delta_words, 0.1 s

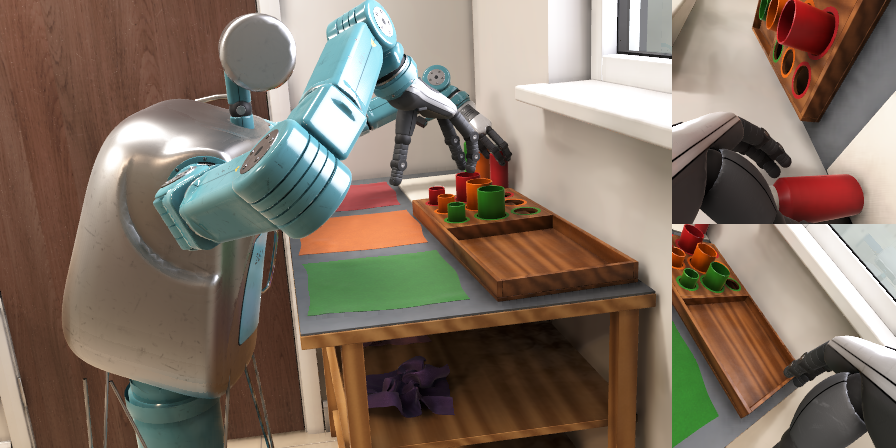R 115 224 1010, 0 100 0, 88 0 47, 96, tips 15 -12 123, 21 106 124, 4 106 125. L 340 354 1679, 50 85 16, -31 0 95, 59, tips 15 -10 124, 21 -84 125, 4 -83 125. Base. Camera 442, -2 28 96, 100 9 0

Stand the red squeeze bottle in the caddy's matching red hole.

R right 0 L right 4 down 6 away 2 tipaway 0t500500500i500499500m500500500 B500500500
